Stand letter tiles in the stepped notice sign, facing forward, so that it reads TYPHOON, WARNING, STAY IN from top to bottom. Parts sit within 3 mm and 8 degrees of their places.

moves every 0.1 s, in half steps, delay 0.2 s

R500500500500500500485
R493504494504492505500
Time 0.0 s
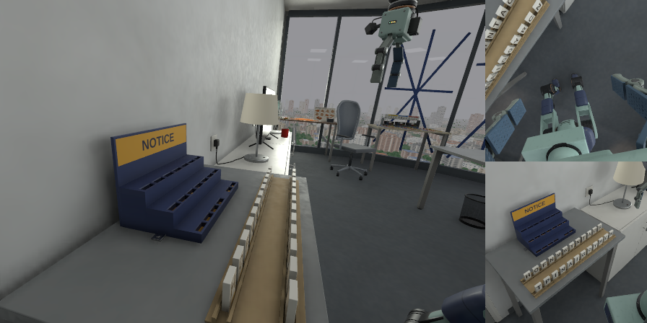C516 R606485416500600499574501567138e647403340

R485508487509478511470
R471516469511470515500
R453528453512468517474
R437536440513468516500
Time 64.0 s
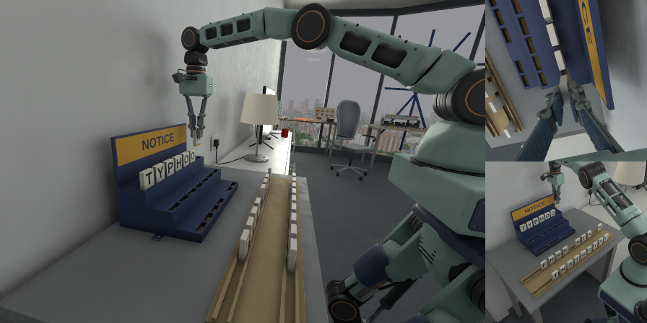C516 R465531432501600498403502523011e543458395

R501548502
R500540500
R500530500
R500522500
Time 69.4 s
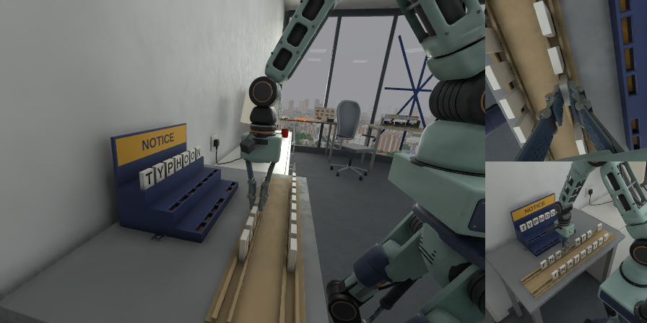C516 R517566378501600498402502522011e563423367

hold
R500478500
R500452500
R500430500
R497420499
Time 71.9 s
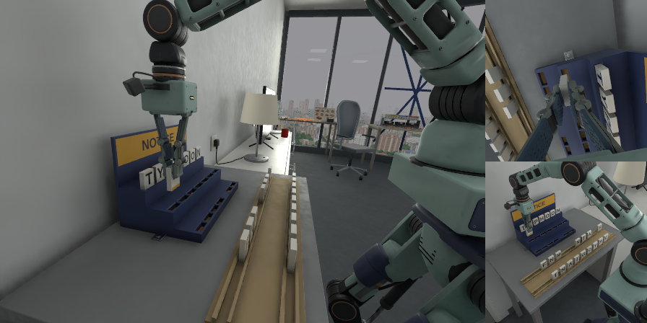C516 R467540361501600499403502523011e548438358

R502538499
R501548502
R500548500
R500540500
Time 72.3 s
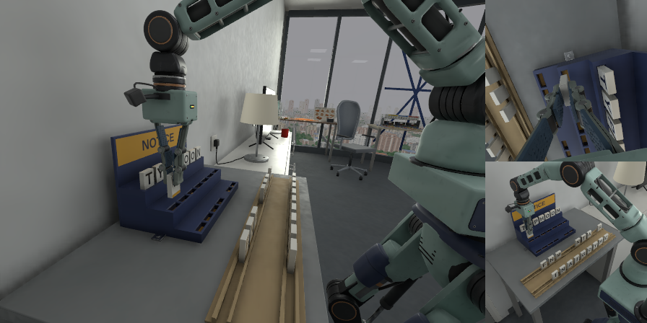C516 R467547361501600499403502523011e546441358

R500530500
R501522502
R500516500
hold
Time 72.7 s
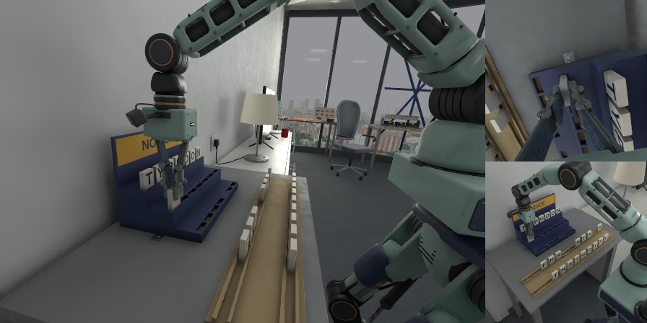C516 R467554361501600498403502523011e544444358

R500502500
hold
hold
R500502500500500500519
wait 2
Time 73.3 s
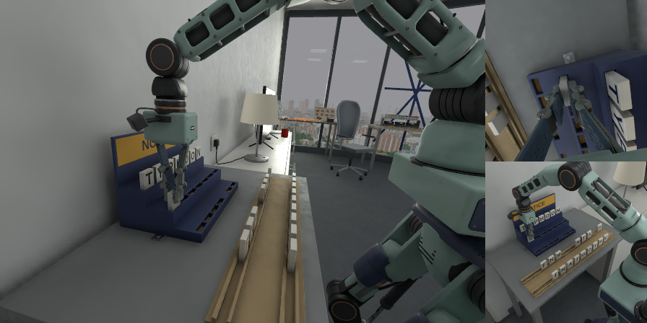C516 R467555361501600498403501523011e544444358

hold
hold
hold
R500486500
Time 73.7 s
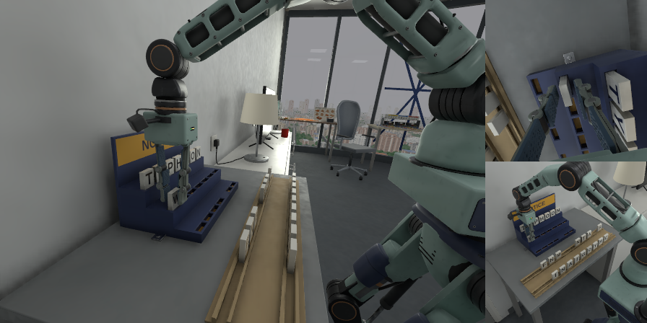C516 R467555361501600498403501523030e544444358

R500462500e512484493
R513440499
R532430499
R562440502
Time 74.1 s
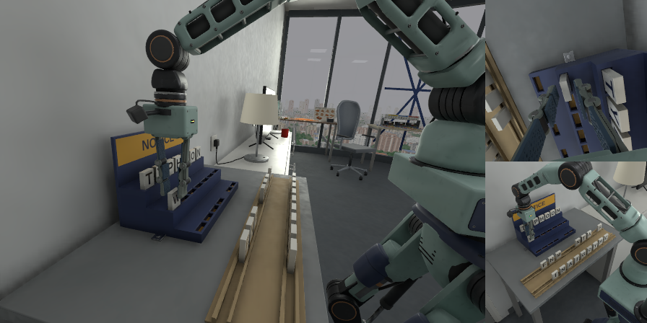C516 R468548361501600498403501523030e547440357

R590462500
R606486498
R612502497
R610514498
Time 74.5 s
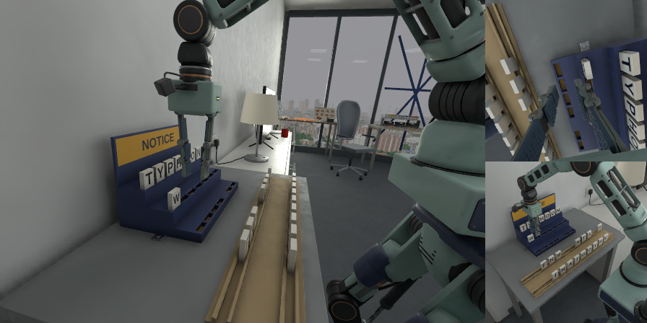C516 R486539361500600499403501523030e561424357

R610522498
R610528498
R608532499
R606538498e539480498
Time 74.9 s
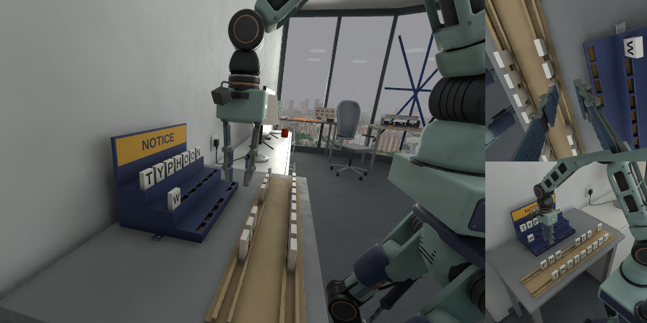C516 R510543361500600499403500523030e575415358

R604542498498500496500e531484497
R591542498
R569540498
R543532499
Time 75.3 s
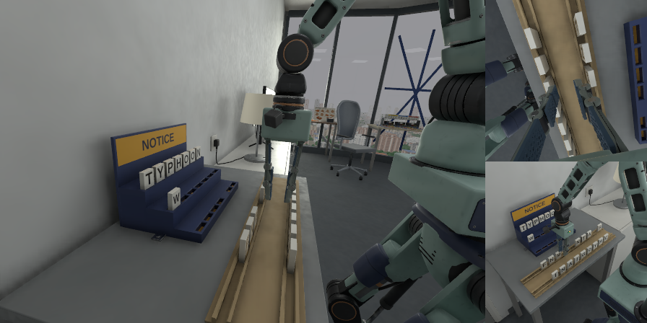C516 R532552360501600498403501523030e582411358

R520524500
R506514499
R500506500
hold
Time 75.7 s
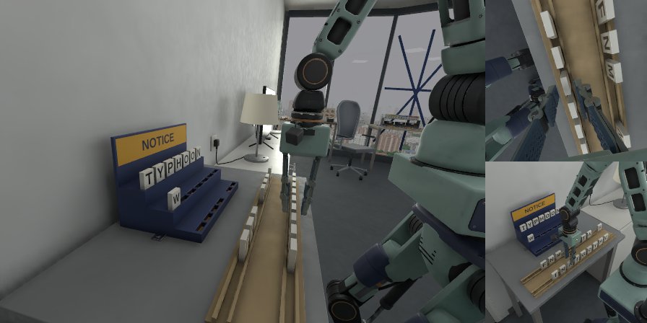C516 R537557360501600498403502523030e580412358

hold
R500514500
R500528500
R500534500
R501532502
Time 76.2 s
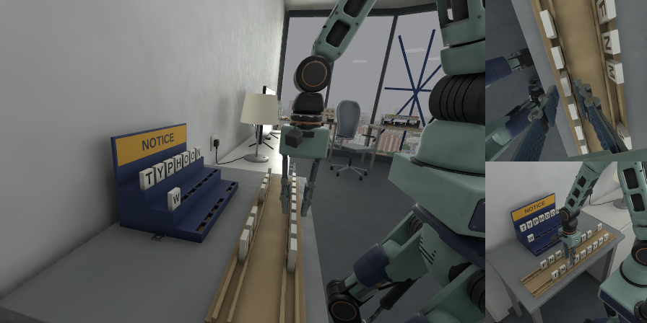C516 R538560360502600498403502523030e577413358

R500524500
R500516500
R500508500
hold
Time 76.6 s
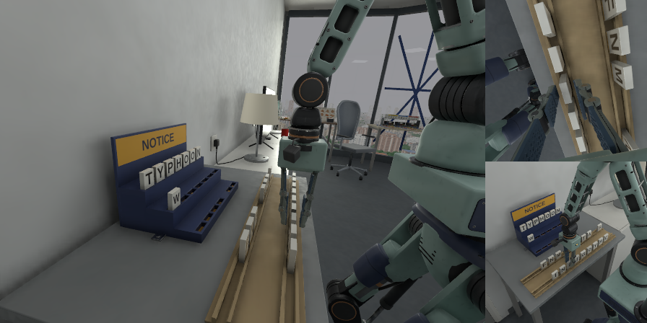C516 R537566360502600498403502523030e572416359

hold
R500500500500500500470
hold
hold
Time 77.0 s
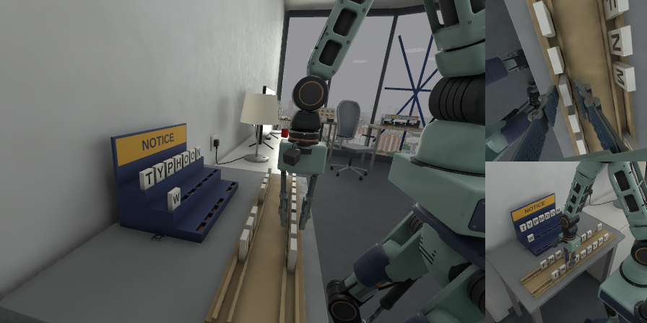C516 R538566360502600498403502523029e572416359

hold
hold
hold
hold
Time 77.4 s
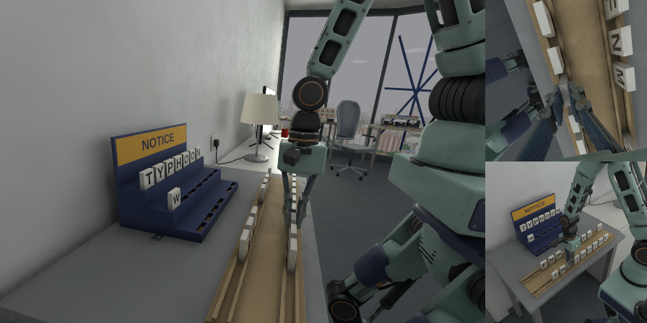C516 R537566360502600498403502523011e572416359

hold
R500476500
R496452502
R474440505
R445442509
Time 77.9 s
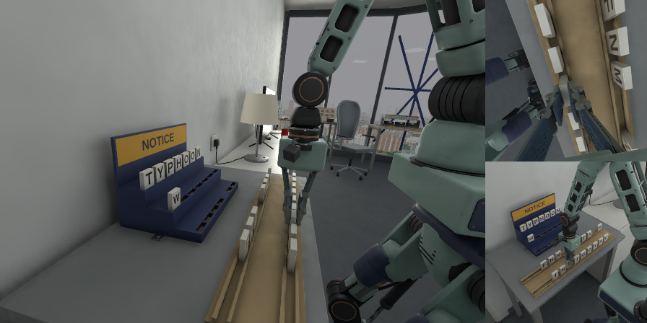C516 R537561361502600498403502523011e577414359

R423448514
R409456518
R403462518
R399466518501500502500e462522497
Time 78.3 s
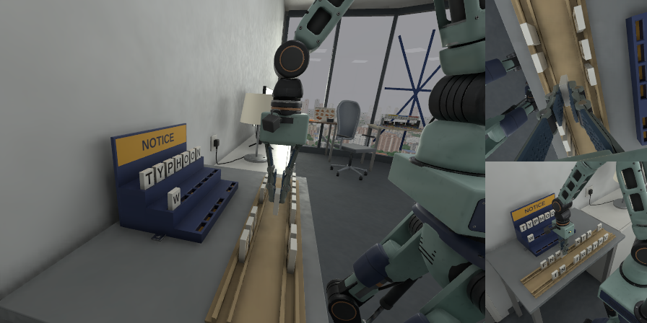C516 R522549363502600498403503523011e577413359

R399468518e457526497
R398470516e454530500
R400474520
R399478518
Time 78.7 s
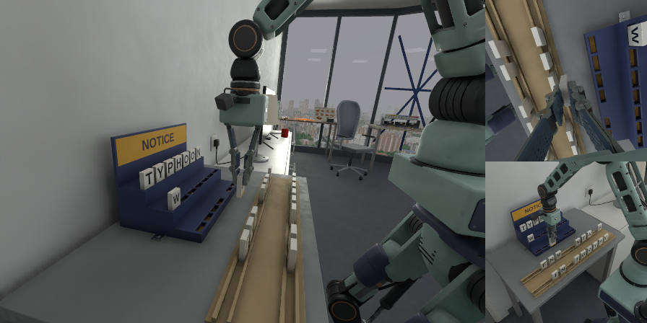C516 R500542367502600498403503523011e567419359

R398482516
R401486517
R418494516
R439502511
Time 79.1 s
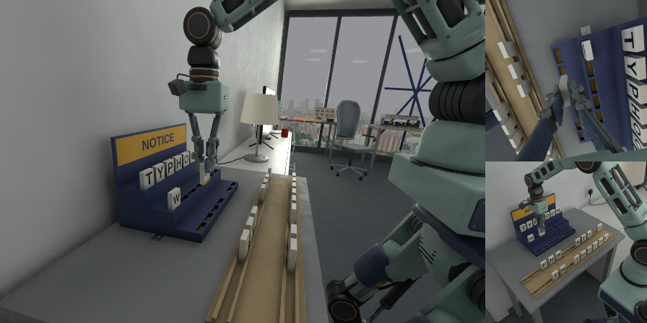C516 R478538371503600498403503523011e555430362

R467510505
R487512501
hold
hold
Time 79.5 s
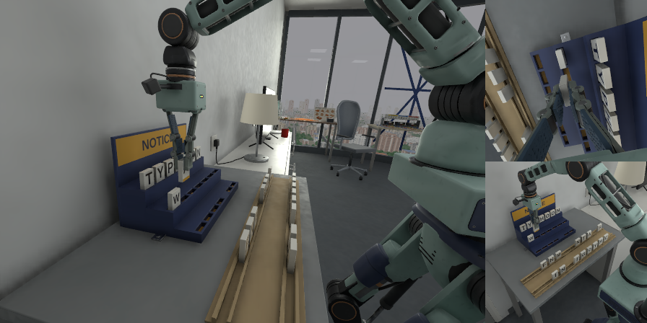C516 R469540372502600498403502523011e549437363

hold
R500520500
R500540500
R500550500
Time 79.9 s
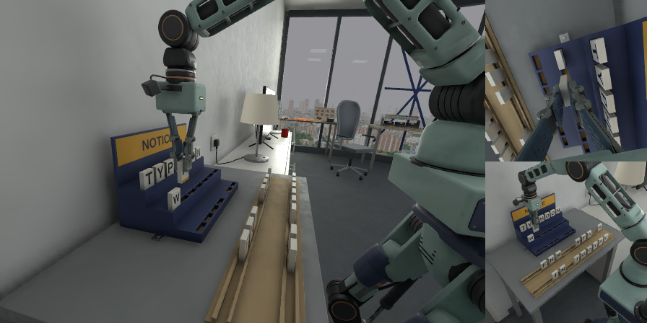C516 R469541372501600498403502523011e548437363

R500548500
R500542500
R500532500
R500522500
